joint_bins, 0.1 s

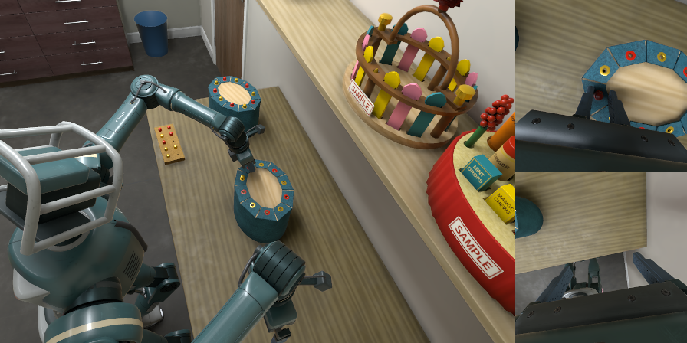R joints -14 140 38 91 -41 100 -151, 385 -288 413, 0 0 -100, 0 -100 0, 110. L joints 111 48 -108 99 -92 73 -128, 543 236 179, 34 0 -94, 1 -100 0, 26. Torso joints 344. Base. Camera 263 -437 1080, 26 56 -79, 94 -33 7

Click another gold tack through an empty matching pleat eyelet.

128 128 128 128 128 128 128 255 129 128 129 128 129 129 128 61 128 128 128 128
